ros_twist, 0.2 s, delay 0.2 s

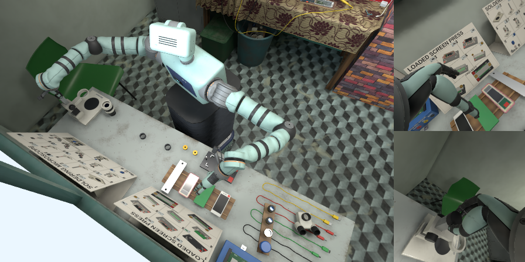R 624 -441 237, 0 0 -100, 3 -100 0, 27, tips 13 20 104, 18 60 105, 3 58 105. L 405 436 228, 5 -31 -95, -99 -10 -2, 81, tips 13 10 103, 18 -89 104, 3 -90 105. Base. Camera 558 626 1159, -29 -37 -89, -72 69 -5

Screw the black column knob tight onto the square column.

right_twist: {linear: {x: -0.002, y: -0.002, z: 0.000}, angular: {x: 0.00, y: 0.00, z: 0.00}}
right_gripper: {position: 0.011}
right_thumb: {thumb_x: -0.006, thumb_y: -0.043, thumb_z: 0.012}
right_index: {index_x: 0.000, index_y: 0.027, index_z: 0.006}
right_middle: {middle_x: 0.004, middle_y: 0.009, middle_z: 0.001}
left_twist: {linear: {x: -0.002, y: -0.001, z: 0.001}, angular: {x: 0.00, y: 0.00, z: 0.00}}
left_gripper: {position: 0.081}
left_thumb: {thumb_x: 0.000, thumb_y: 0.000, thumb_z: 0.000}
left_index: {index_x: 0.000, index_y: 0.000, index_z: 0.000}
left_middle: {middle_x: 0.000, middle_y: 0.000, middle_z: 0.000}
cmd_vel: {linear: {x: 0.000, y: 0.000}, angular: {z: 0.00}}
